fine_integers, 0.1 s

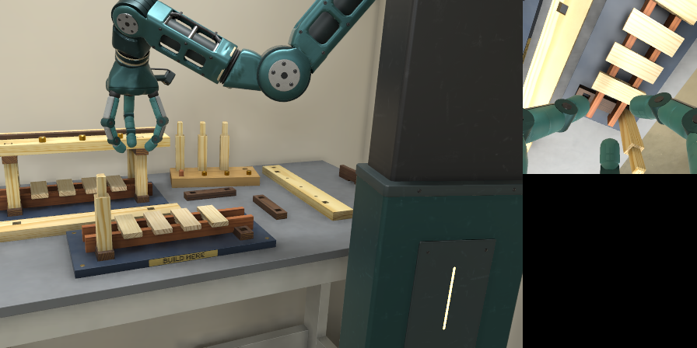R 205 457 201, -5 -1 -100, -97 -22 5, 41, tips 0 -29 153, 25 14 152, -26 15 153. Base. Camera -749 392 425, 94 -18 -28, -18 -98 5
20509,45731,20065,24205,-19392,-524,4143,0,-2896,15257,2474,1429,15232,-2556,1475,15279,0,0,0

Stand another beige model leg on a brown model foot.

26119,42717,19953,24068,-19632,-347,4111,0,-2899,15252,2519,1381,15227,-2558,1503,15274,-13,-1,-3
